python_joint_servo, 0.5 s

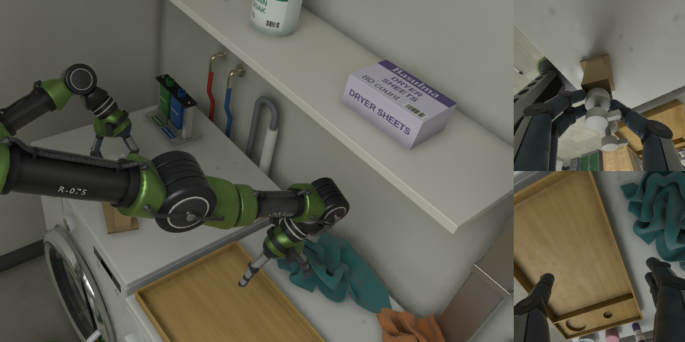R joints -5 55 20 3 -115 5, 660 -166 138, 0 0 -100, 100 0 0, 126, tips 0 -75 146, 12 74 147, -12 74 147. L joints 23 -19 126 38 -80 144, 381 240 156, 0 -25 -97, 94 -34 9, 28, tips 0 21 144, 12 -27 146, -12 -21 146. Torso joints 776. Base. Camera 233 -753 1086, 36 65 -67, 92 -35 15
right.servo_j([-0.084, 0.967, 0.344, 0.059, -2.008, 0.090])
right.gripper.move(0.126)
right.move_thumb(0.000, -0.075, 0.146)
right.move_index(0.012, 0.074, 0.147)
right.move_middle(-0.012, 0.074, 0.147)
left.servo_j([0.400, -0.331, 2.204, 0.669, -1.394, 2.520])
left.gripper.move(0.028)
left.move_thumb(0.000, 0.021, 0.144)
left.move_index(0.012, -0.027, 0.146)
left.move_middle(-0.012, -0.021, 0.146)
torso.move(0.776)
base.move(0.000, 0.000, 0.000)

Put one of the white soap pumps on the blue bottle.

right.servo_j([-0.084, 0.969, 0.340, 0.059, -2.006, 0.090])
left.servo_j([0.403, -0.237, 2.407, 0.661, -1.630, 2.699])
left.gripper.move(0.012)
left.move_thumb(0.000, 0.013, 0.142)
left.move_index(0.012, -0.021, 0.146)
left.move_middle(-0.012, -0.010, 0.143)
